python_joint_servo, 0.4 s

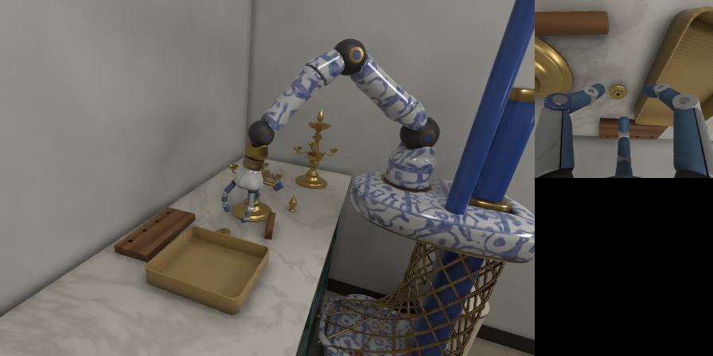R joints -23 47 14 92 -19 32 -25, 530 303 101, 17 10 -98, 29 95 15, 62, tips 0 -39 147, 34 20 147, -34 20 147. Torso joints 575. Base. Camera 203 1038 555, 30 -87 -39, -93 -35 7
arm.servo_j([-0.405, 0.816, 0.241, 1.610, -0.339, 0.556, -0.438])
arm.gripper.move(0.062)
arm.move_thumb(0.000, -0.039, 0.147)
arm.move_index(0.034, 0.020, 0.147)
arm.move_middle(-0.034, 0.020, 0.147)
torso.move(0.575)
base.move(0.000, 0.000, 0.000)

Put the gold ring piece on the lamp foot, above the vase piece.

arm.servo_j([-0.323, 1.108, 0.360, 1.169, -0.370, 0.874, -0.812])
